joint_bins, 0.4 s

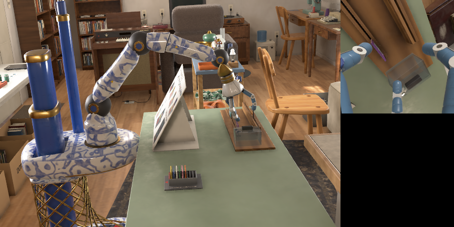R joints 19 33 10 77 -4 50 56, 661 -125 114, 34 -3 -94, 38 -91 17, 88, tips 0 -52 147, 45 26 146, -45 26 147. Torso joints 402. Base. Camera 221 -1841 721, 8 94 -32, 99 -10 -6

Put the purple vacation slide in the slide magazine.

122 126 127 134 126 124 135 159 128 128 128 128 128 128 128 128 128 128 128 128 128
